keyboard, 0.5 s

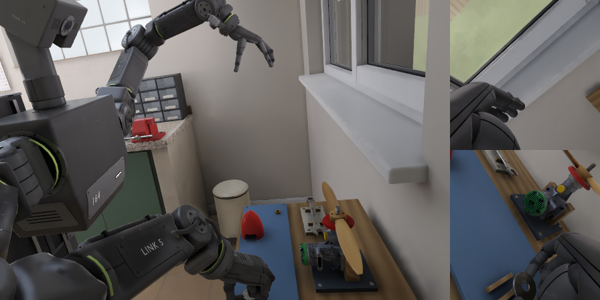R -16 424 428, 0 100 0, 95 0 32, 14, tips 14 21 91, 15 56 91, 6 38 55, -9 35 49, -18 35 44. L 73 61 902, 0 100 0, -100 0 5, 81, tips 13 10 103, 18 -89 104, 3 -90 105, -11 -90 102, -24 -88 86. Base. Camera 448, -5 31 95, 99 15 0

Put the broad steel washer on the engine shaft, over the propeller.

R> d14 r21 w6 x14
